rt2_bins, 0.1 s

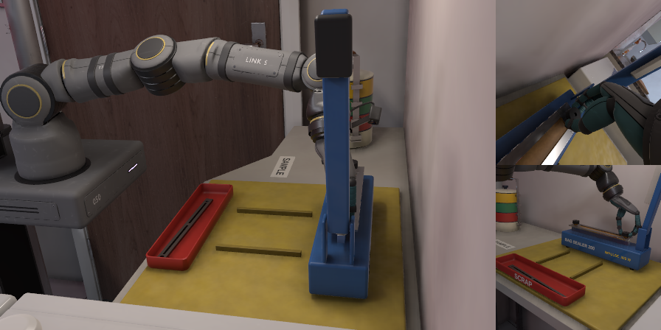R 659 -135 115, 0 0 -100, 21 -98 0, 21, tips 12 23 105, 18 56 105, 3 56 105. Base. Camera 716 -824 491, -26 89 -39, 97 25 -7

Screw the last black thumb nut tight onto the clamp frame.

0 128 128 128 128 128 128 180 128 128 128 128 129 128 128 130 128 128 128 128
